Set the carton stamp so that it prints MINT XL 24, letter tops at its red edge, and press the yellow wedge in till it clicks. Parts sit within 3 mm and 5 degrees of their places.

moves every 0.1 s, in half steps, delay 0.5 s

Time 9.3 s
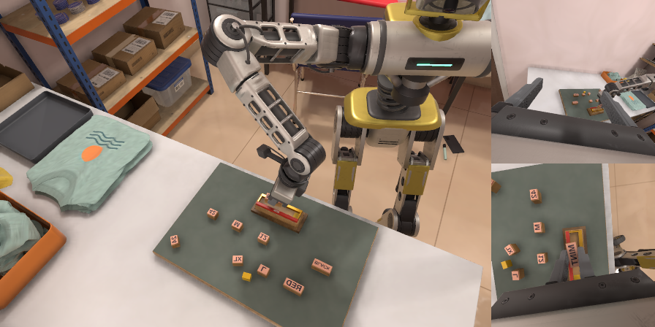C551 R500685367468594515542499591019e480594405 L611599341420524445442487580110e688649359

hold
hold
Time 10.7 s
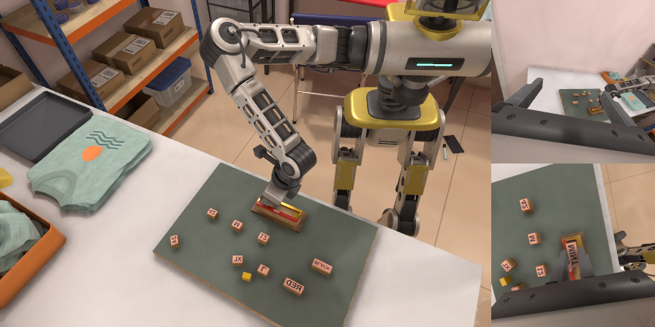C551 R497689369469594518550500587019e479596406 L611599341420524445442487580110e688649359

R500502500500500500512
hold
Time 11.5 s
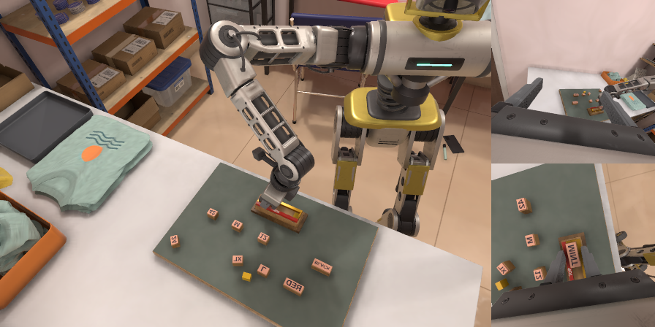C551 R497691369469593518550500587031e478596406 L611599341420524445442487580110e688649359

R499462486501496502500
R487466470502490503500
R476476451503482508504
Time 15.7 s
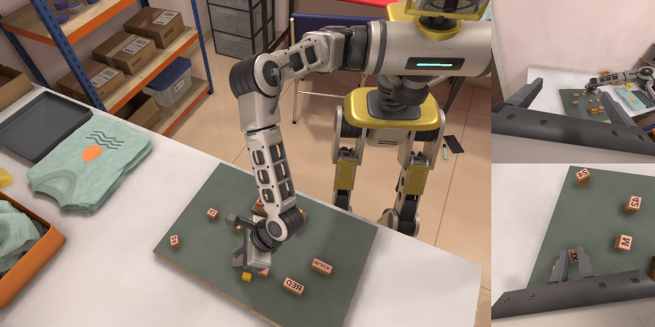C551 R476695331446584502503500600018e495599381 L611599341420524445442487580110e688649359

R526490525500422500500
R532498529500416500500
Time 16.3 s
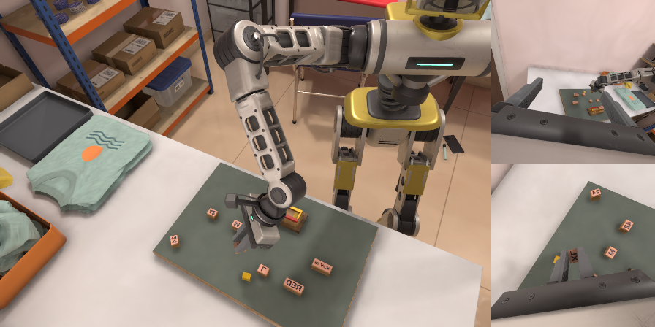C551 R479682334448584483469500595018e487590395 L611599341420524445442487580110e688649359

R542500536502412499500e516456541
R540500537500412500500e543424498
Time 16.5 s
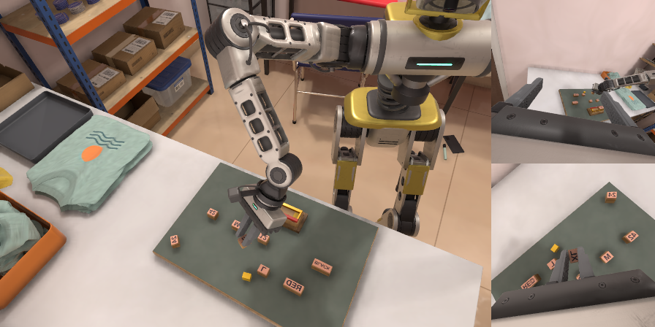C551 R482682338456584468441500581018e482589405 L611599341420524445442487580110e688649359

R537498540500414500500
R538498541500414500500e566430441
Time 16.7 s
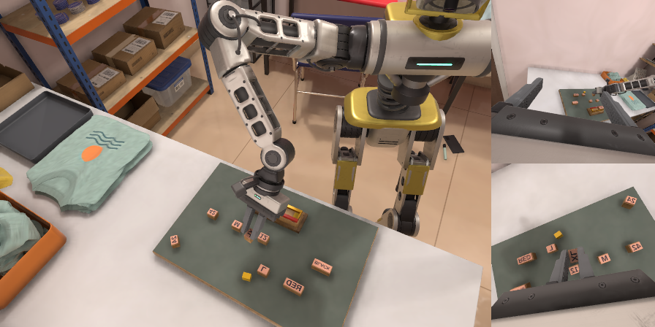C551 R486681341469584455418500557018e478590415 L611599341420524445442487580110e688649359

R540500543500412500500e548460444
R538504544502416499500e531484454
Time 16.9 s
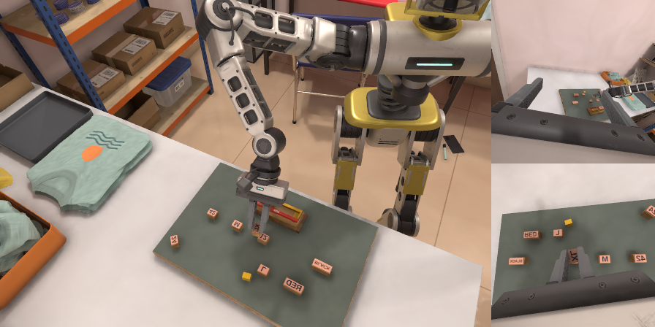C551 R491682345485584448404500527018e476589424 L611599341420524445442487580110e688649359

R534506542502424499500e517498462
R528510534502440499500e507506472
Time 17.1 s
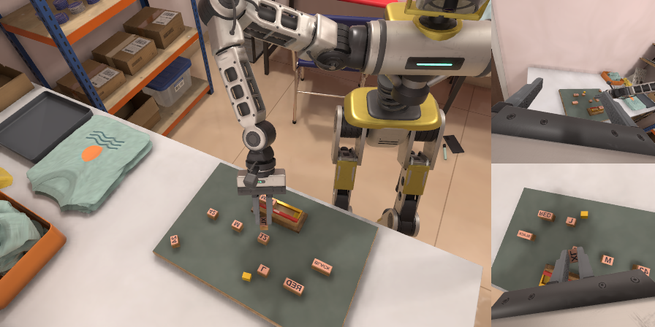C551 R495682349503584446400500494017e480582424 L611599341420524445442487580110e688649359

R518514524502458499500
R508514511500478497500
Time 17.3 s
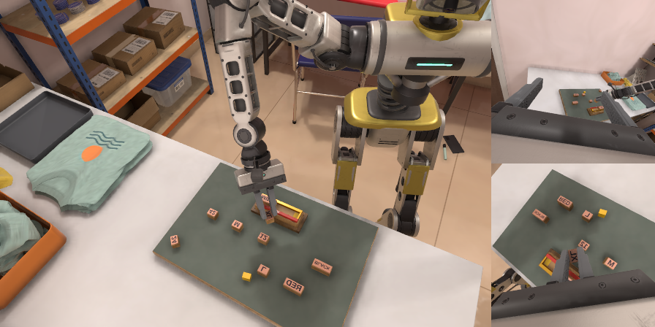C551 R499681353520584449407499463017e487573418 L611599341420524445442487580110e688649359

R504510502499492498500
R503506500
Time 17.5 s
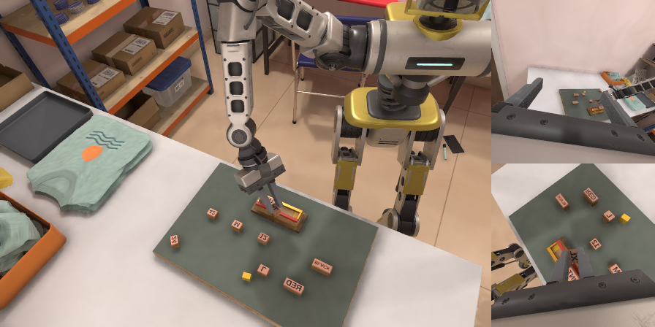C551 R503681358535584458424499435017e491571413 L611599341420524445442487580110e688649359

hold
hold
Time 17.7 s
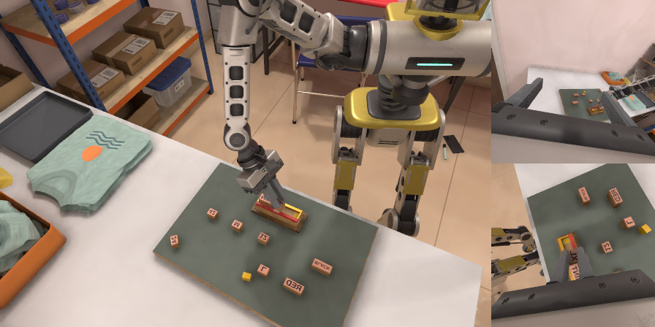C551 R506683362544584468441500419017e492572410 L611599341420524445442487580110e688649359

hold
hold
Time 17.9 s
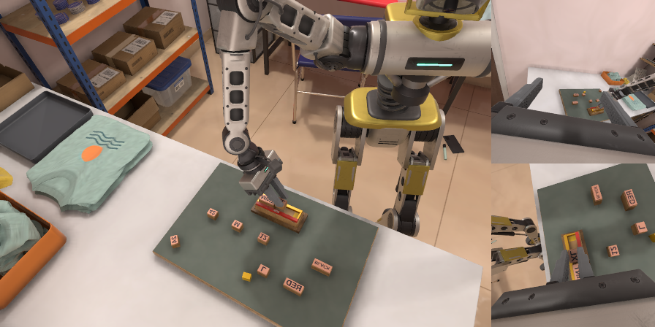C551 R507684363547584473449501414017e491573409 L611599341420524445442487580110e688649359

hold
hold
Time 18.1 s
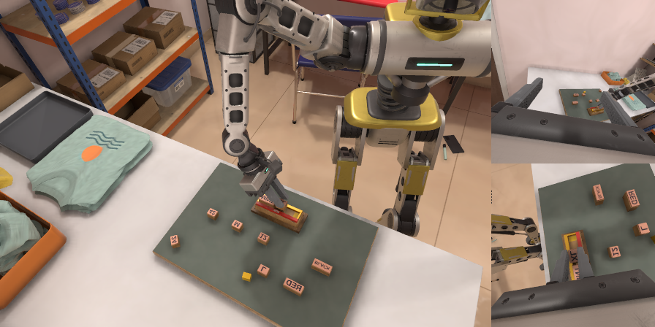C551 R507685363548584473450500413017e491574409 L611599341420524445442487580110e688649359

R497502500
R496504501
R496508501
R496510501
R496512501
R497514502
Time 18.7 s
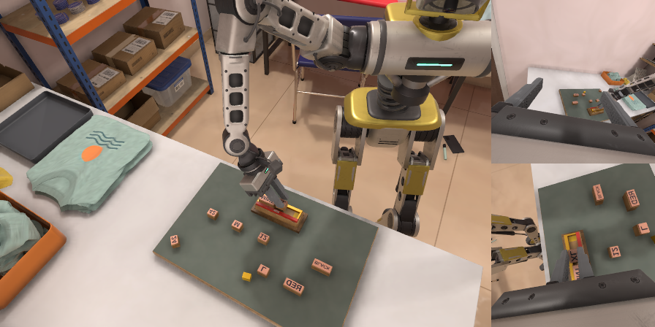C551 R507685363548584473450500413017e491574409 L611599341420524445442487580110e688649359

R497512502
R498508501
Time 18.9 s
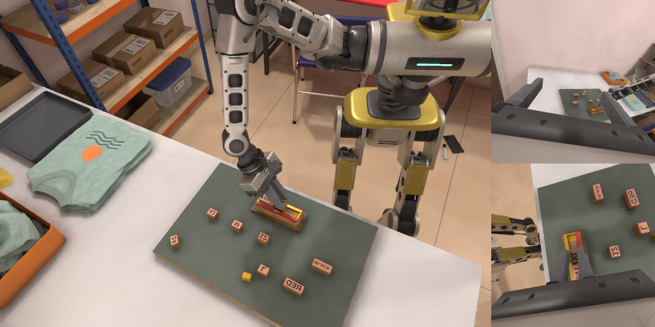C551 R507685363548584473450500413017e490574409 L611599341420524445442487580110e688649359

hold
hold
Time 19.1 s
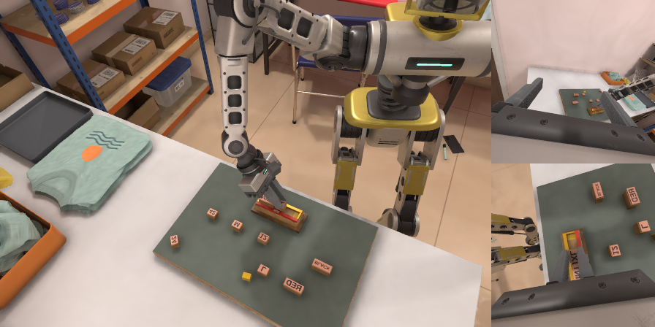C551 R507686364548584473450500413017e490575408 L611599341420524445442487580110e688649359

hold
R498502501501500502514
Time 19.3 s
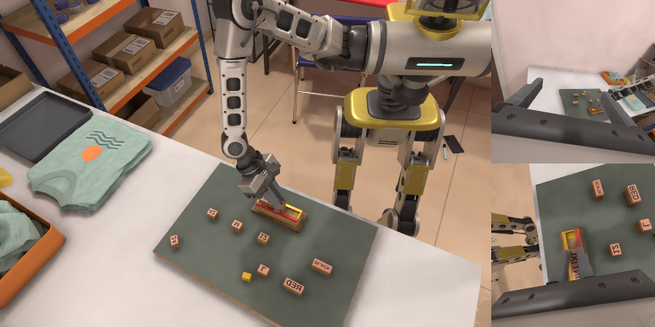C551 R506688364547584473450500413017e489576408 L611599341420524445442487580110e688649359

hold
hold
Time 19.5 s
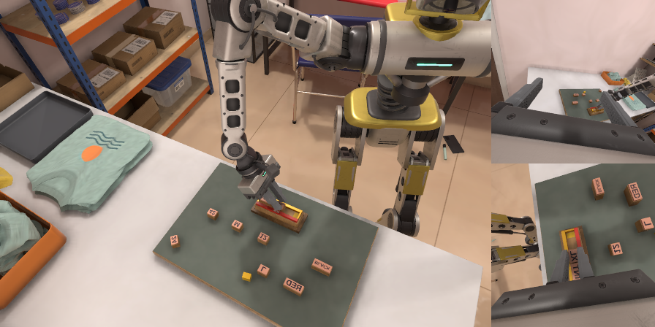C551 R506689364548584473450500413017e488577408 L611599341420524445442487580110e688649359

hold
R500496500
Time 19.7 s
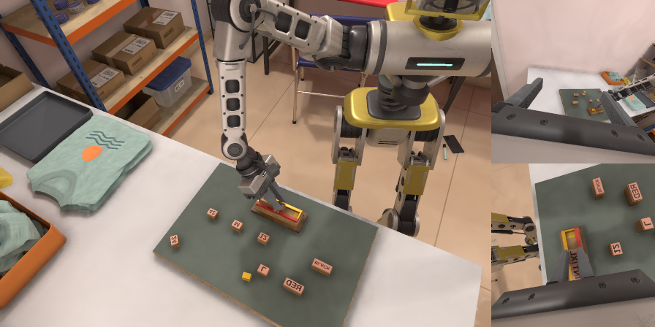C551 R506689364548584473450500413017e488577408 L611599341420524445442487580110e688649359

R498488501
R493474500
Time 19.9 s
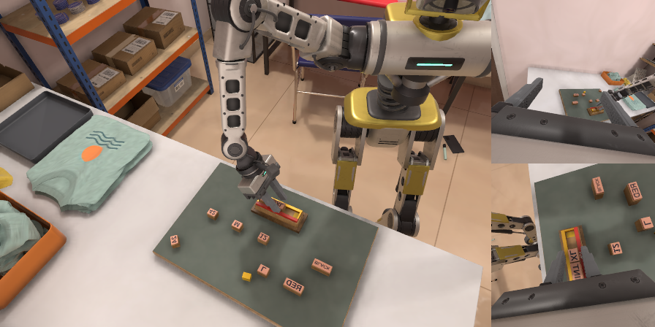C551 R506689364547584473450500413031e488577408 L611599341420524445442487580110e688649359

R484462502500502500500
R469462498500508500500
R448470491500514500500
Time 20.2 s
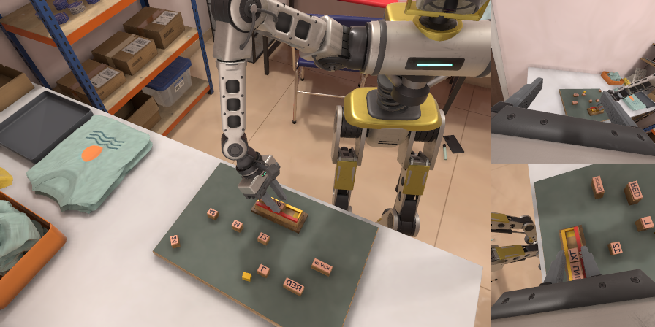C551 R506689364547584473450500413031e488577408 L611599341420524445442487580110e688649359

R427486482500522500503
R408502474499530498500
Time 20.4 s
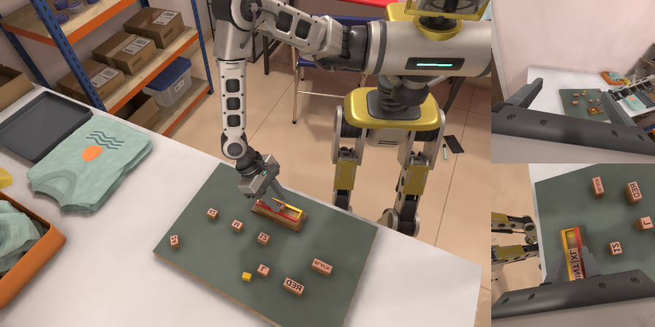C551 R506688364547584473450500413031e489576408 L611599341420524445442487580110e688649359

R396512468499534498500
R390518467500536500500e469540496
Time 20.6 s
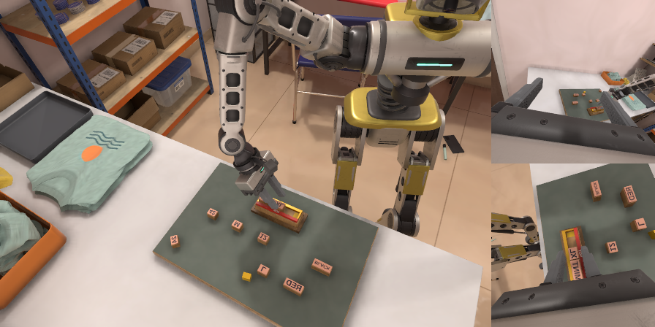C551 R504684364547584473450500414031e491573409 L611599341420524445442487580110e688649359

R390518467498536501500
R389518468498536501500
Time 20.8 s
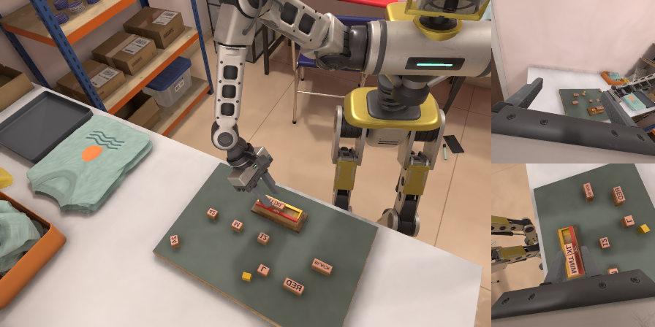C551 R499680363545584470445500416031e492571410 L611599341420524445442487580110e688649359

R389518468500538500503
R389518466500538500500
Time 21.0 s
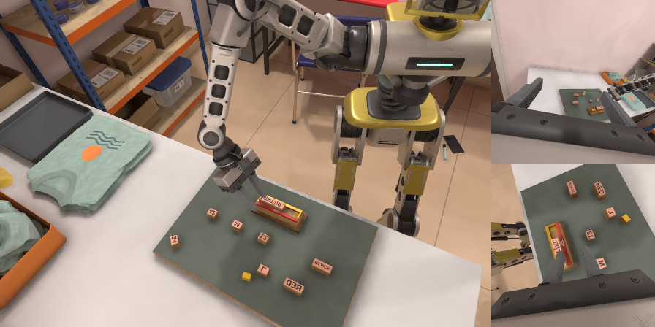C551 R489680361542584465436500423034e490573410 L611599341420524445442487580110e688649359

R394520469498534501500
R404522472498532501500
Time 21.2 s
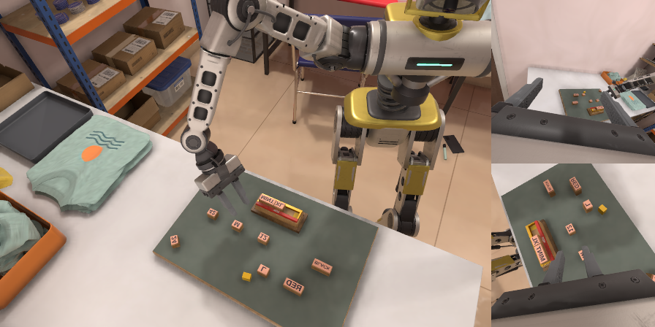C551 R477682357538584460427501432034e487578409 L611599341420524445442487580110e688649359

R423524478498526501500
R447524482498518501500
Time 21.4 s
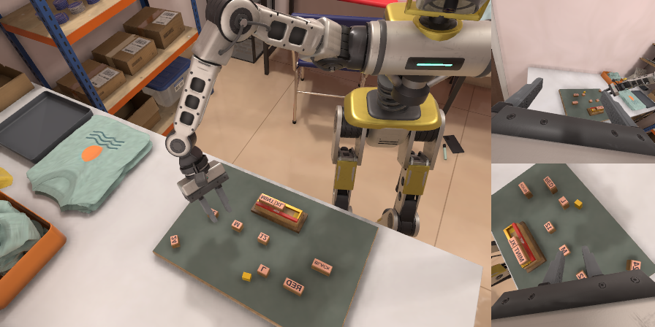C551 R465684354532583455418500443034e484583408 L611599341420524445442487580110e688649359

R468522491498512501500
R488518497
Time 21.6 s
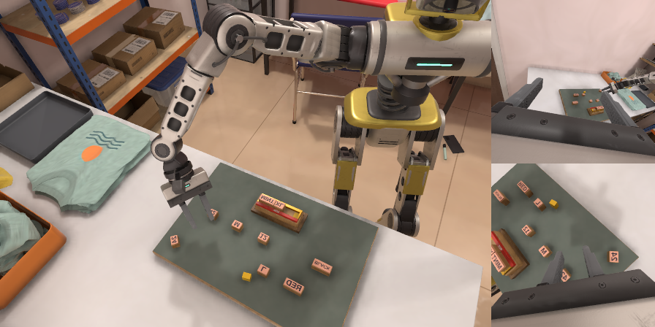C551 R453686350525584451411501455037e482589405 L611599341420524445442487580110e688649359

R496510498
hold
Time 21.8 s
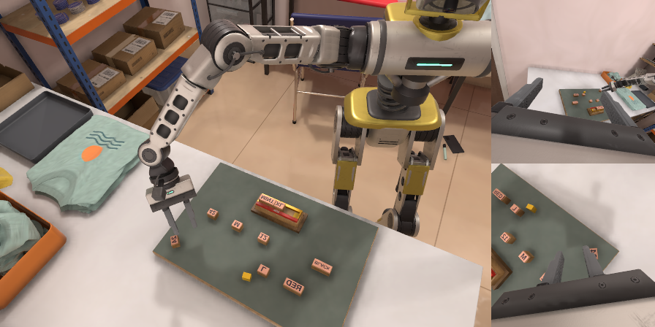C551 R442688347519583448406500466037e480596403 L611599341420524445442487580110e688649359

hold
R503500500
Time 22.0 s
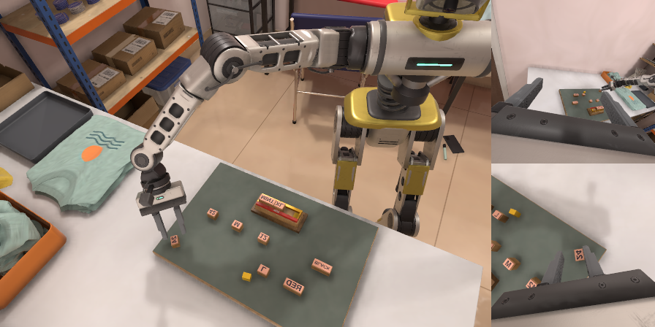C551 R436691345516583447404500472037e479602402 L611599341420524445442487580110e688649359

hold
hold
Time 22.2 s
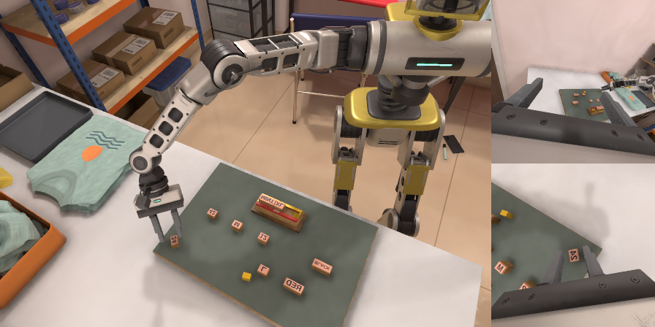C551 R434693345514583446403500475037e478604401 L611599341420524445442487580110e688649359

hold
R500510500
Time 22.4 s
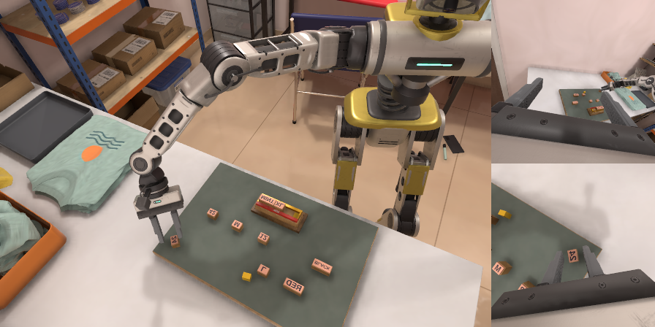C551 R434693345514583446403500475037e478605401 L611599341420524445442487580110e688649359

R503518500
R503522500
